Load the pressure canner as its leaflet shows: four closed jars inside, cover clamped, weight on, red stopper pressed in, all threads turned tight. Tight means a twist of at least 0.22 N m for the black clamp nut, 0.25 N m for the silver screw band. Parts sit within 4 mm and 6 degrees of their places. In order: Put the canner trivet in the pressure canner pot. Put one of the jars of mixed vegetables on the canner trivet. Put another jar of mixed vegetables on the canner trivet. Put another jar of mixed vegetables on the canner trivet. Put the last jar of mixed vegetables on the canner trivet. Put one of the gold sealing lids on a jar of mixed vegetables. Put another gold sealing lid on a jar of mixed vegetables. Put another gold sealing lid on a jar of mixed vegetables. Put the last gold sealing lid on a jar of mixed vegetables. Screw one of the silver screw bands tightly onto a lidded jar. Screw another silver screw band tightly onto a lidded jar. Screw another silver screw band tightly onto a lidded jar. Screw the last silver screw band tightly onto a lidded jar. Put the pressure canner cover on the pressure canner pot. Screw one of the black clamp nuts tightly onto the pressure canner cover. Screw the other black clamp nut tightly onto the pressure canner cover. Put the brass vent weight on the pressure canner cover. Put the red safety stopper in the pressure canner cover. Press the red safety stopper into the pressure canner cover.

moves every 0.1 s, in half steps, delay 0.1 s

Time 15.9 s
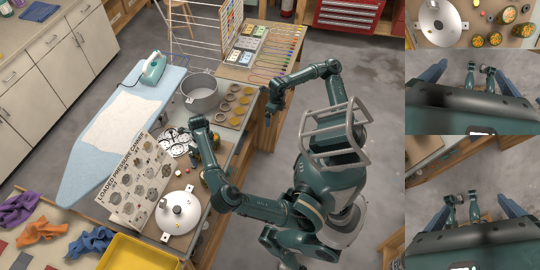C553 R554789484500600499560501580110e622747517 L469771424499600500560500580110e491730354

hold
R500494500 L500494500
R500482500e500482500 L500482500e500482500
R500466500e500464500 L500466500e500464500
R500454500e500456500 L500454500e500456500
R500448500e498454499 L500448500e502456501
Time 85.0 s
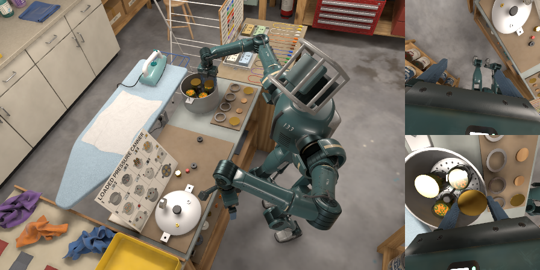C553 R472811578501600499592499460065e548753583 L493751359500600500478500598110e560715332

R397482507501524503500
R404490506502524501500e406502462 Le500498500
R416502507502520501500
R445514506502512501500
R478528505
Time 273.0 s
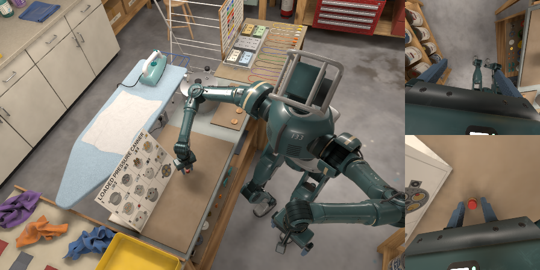C553 R439850451499600500587501549038e463771519 L540751325500600500435500576110e612716332

hold
hold
hold
hold
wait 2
R500474500
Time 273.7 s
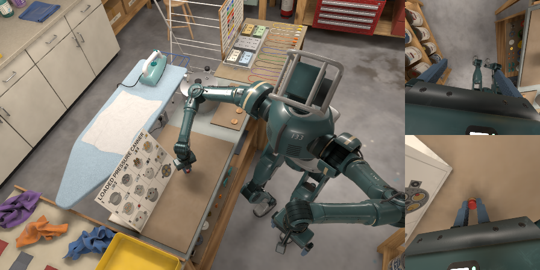C553 R439850451499600500587500549019e463771519 L540751325500600500435500576110e612716332

R501446506
R506426528500502500500
R512422552500506500500
R518440577501508498500
R520460593499510497500
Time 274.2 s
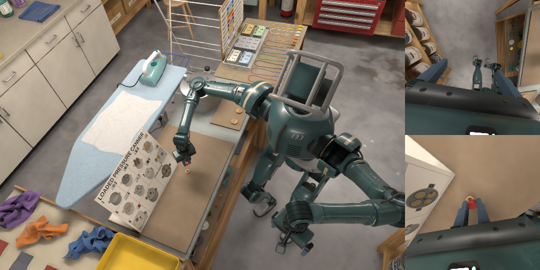C553 R441835457499600500588501547019e466765527 L540751325500600500435500576110e612716332

R524470602499510497500
R524470602500510500500
R525472600502512501500
R524472602501512498500
R524472602501510498500e585458553
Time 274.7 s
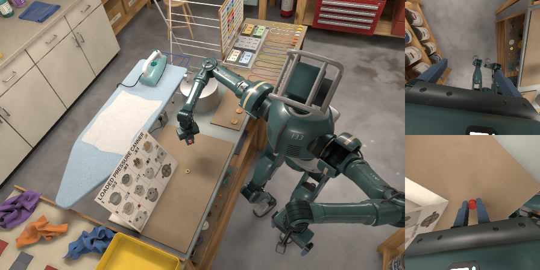C553 R446826484499600499592501538019e484752548 L540751325500600500435500576110e612716332

R524472602500510500500
R524472602500510500500
R524472602501510498500
R522472601501510498500
R522472601501512498500e582478516
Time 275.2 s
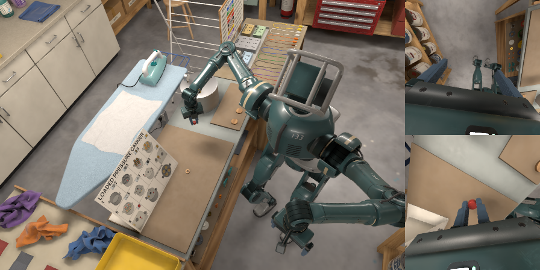C553 R453818512499600499596501529019e508740559 L540751325500600500435500576110e612715332

R524470602500512500500e581482510
R524470602500510500500e574486506
R521472603501510498500e564488502
R521472603501510498500e557492500
R524472602500510500500e549494497
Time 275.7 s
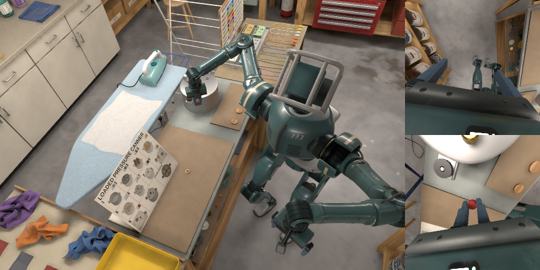C553 R459810540500600499598501519019e529735562 L540751325500600500435500576110e612716332

R524472602500512500500e542496498
R522472601501512498500e530496497
R522472601501510498500e523498498
R523470604503510499500
R523472604502510501500
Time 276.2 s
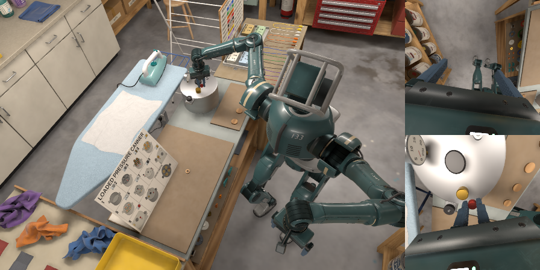C553 R465802568500600499600500509019e539734561 L540751325500600500436500576110e612715332

R523478604500510500500
R521492598501510498500
R516528576501508498500
R512560552502506501500
R505562526
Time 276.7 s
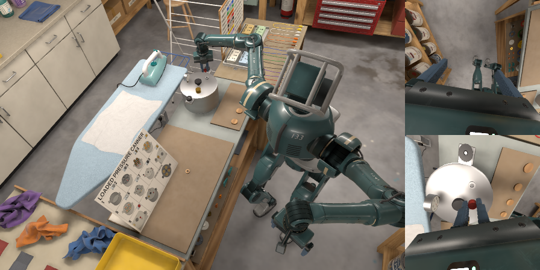C553 R471800594500600499600500500019e538736562 L540751325500600500435500576110e612715332

R501544510e497526505
R500522500
hold
hold
R500500500
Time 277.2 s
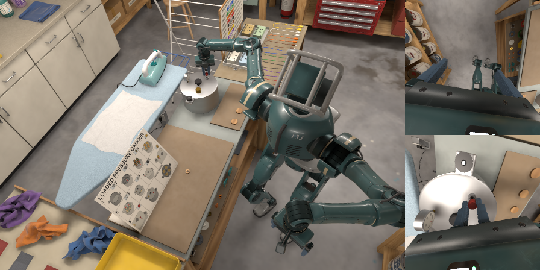C553 R471810598499600500600501499019e537742563 L540751325500600500435500576110e612716332

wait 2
R498510499
R498520499
R500524500
R500520500
R500512500
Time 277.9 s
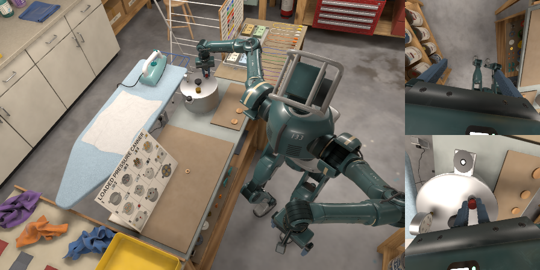C553 R471813598500600499600500499019e537743563 L540751325500600500435500576110e612716332

R500510500
R500516500
R498522499
R498520499498500499500
R498528499
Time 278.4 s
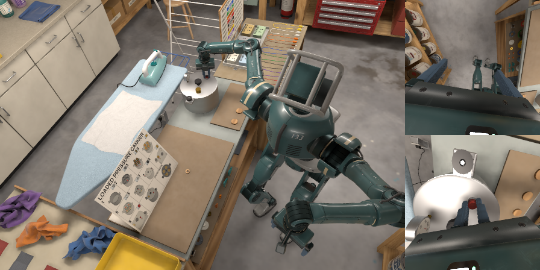C553 R471815598499600500600501499019e536744563 L540751324500600500436500576110e612716332

R498534499
R498540499
hold
hold
hold
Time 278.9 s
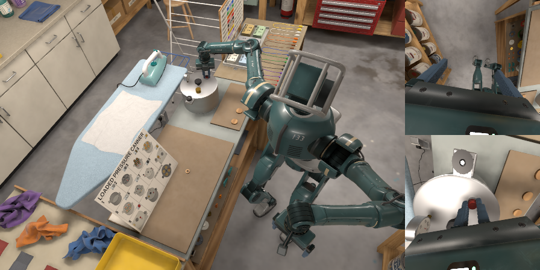C553 R471815598499600500600501499019e536744564 L541751324500600500435500576110e612716332

R498520499
R499500497
R501496498
hold
hold
hold
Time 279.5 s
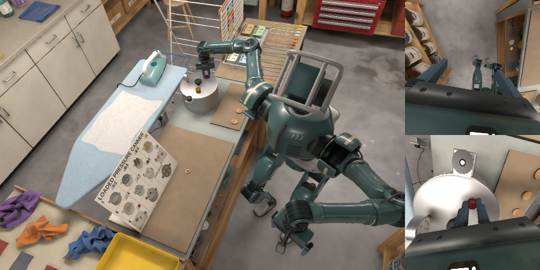C553 R471815598500600499600500499019e536743563 L540751325500600500435500576110e612716332

hold
R500496500
hold
hold
hold
R500494500
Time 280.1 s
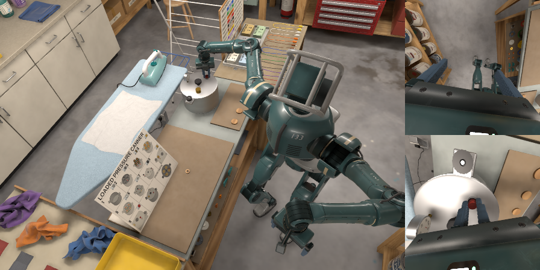C553 R471815598500600499600500499019e536743563 L540751325500600500435500576110e612716332

R500492500
R501500498
R501510498500500500514
R500510500
hold
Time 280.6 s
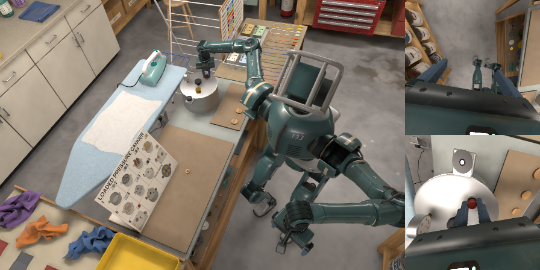C553 R472814598500600499600500499026e536743563 L540751324500600500435500576110e612716332

hold
R500498500
R500486500
R500476500500500500467
R500482500e506498499
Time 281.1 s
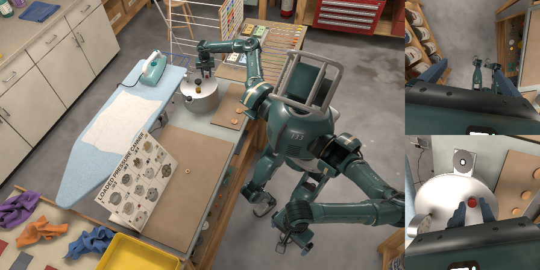C553 R471813598500600499600500499033e536742563 L540751325500600500435500576110e612716332

R500494500
hold
hold
R500500500
hold
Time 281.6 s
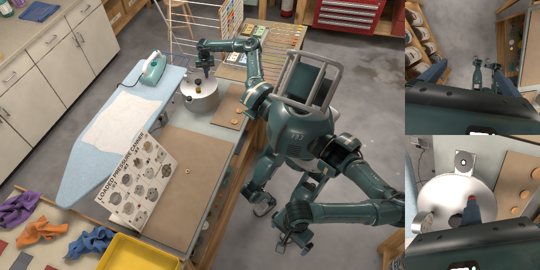C553 R471811598500600499600500499000e537742563 L540751325500600500435500576110e612716332

R500506500
R500510500
R500514500
R500520500
R499526502
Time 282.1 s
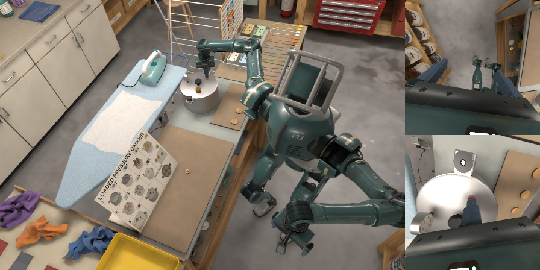C553 R471812598499600499600501499000e537743563 L540751324500600500435500576110e612716332

R497534501
R497540501
R497546501
hold
hold
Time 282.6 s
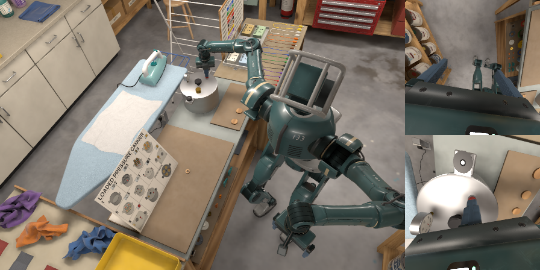C553 R471812598499600500600501499000e536743563 L541752323500600500435500576110e612715332

hold
R497520501
R500498500
R500492500
R500492500500500500532
hold
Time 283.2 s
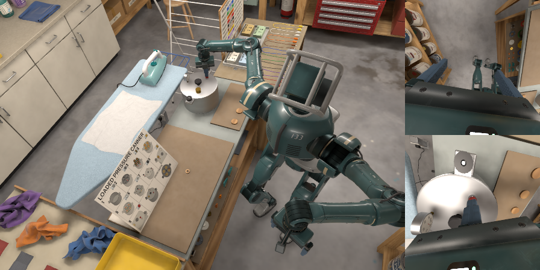C553 R471812598500600499600500499000e537742563 L540751325500600500435500576110e612716332

hold
hold
hold
hold
R500504500
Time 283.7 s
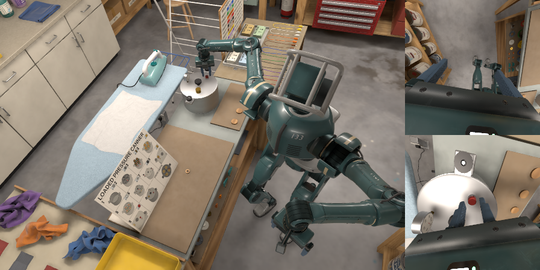C553 R471811598500600499600500499032e536742563 L540751325500600500435500576110e612716332

R500516500
R498526499
R498518499
R500506500
hold
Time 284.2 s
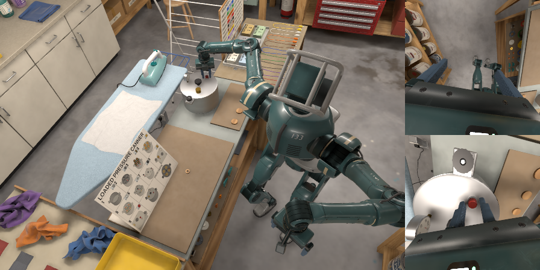C553 R471815598500600499600500499032e536743563 L540751325500600500435500576110e612716332

R502500501500500500477
hold
R500500500
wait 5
R500498500
R500496500
hold
hold
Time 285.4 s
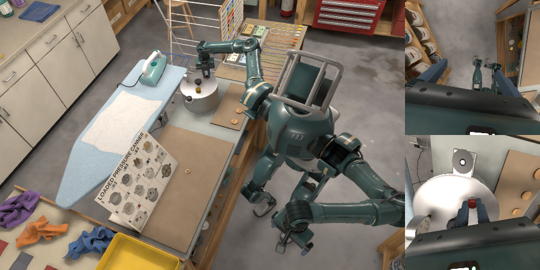C553 R471815598500600499600500499019e536743563 L540751325500600500435500576110e612716332

R500498500
R500500500502500501518
hold
hold
hold
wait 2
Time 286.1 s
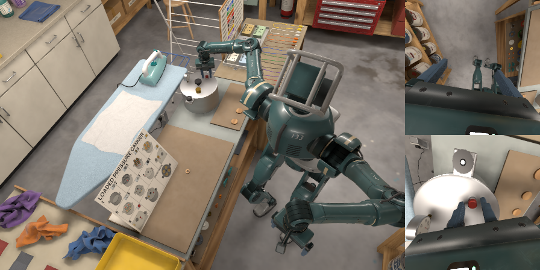C553 R471815598500600500600500499037e536743563 L540751325500600500435500576110e612716332

R501476498e507500500
R497448493500500500540e506488499
R487426480500502500540e501466494
R474420463500500500540e493460493
R459432441e488466493
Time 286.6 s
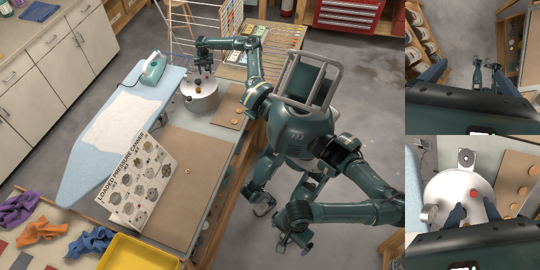C553 R469803595500600500600500498053e537739563 L540751325500600500435500576110e612715332

R449450426e480474495
R449462423e472480496
R453470431
R465478447
R476486466
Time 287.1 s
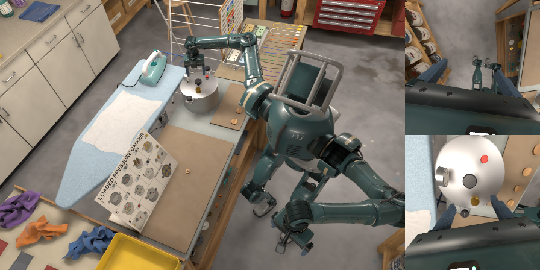C553 R457791576500600500600500499080e532732561 L540751325500600500435500576110e612715332

R489494484
hold
hold
R500500500
hold
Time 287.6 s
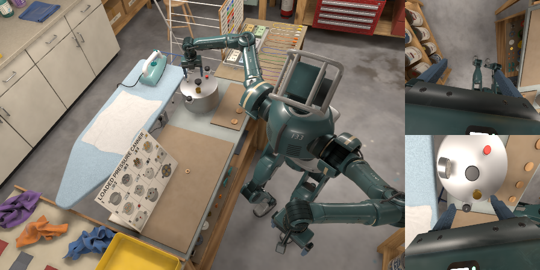C553 R455789573500600499600500499080e529731561 L540751325500600500435500576110e612715332

hold
hold
hold
hold
hold
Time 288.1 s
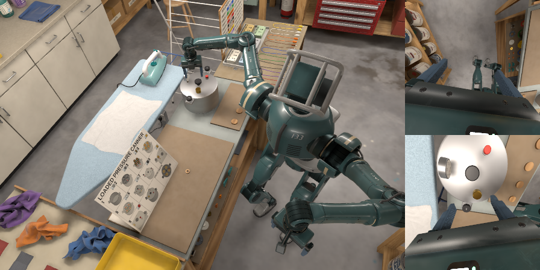C553 R455789573500600499600500499080e529731561 L540751325500600500435500576110e612716332

done
